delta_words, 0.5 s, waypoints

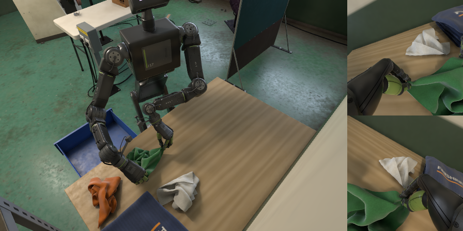R -188 972 465, 20 96 19, 78 -4 -62, 0, tips 11 39 124, 22 51 126, 4 57 124, -12 48 122, -27 50 109. L -96 973 623, -8 96 -26, -88 5 48, 1, tips 16 -37 126, 23 -53 126, 3 -53 126, -13 -47 122, -27 -49 109. Base. Camera 1849, -3 76 65, 100 5 0

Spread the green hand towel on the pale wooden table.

R right 4 up 50 away 10 tipnear 2 cw 1 tipright 2t506517494i498489495m500498499r500500500l500501500 L right 17 up 51 away 13 tipnear 1 cw 3 tipright 2 close 1t501479493i497514495m501506497l500500500 B500500500
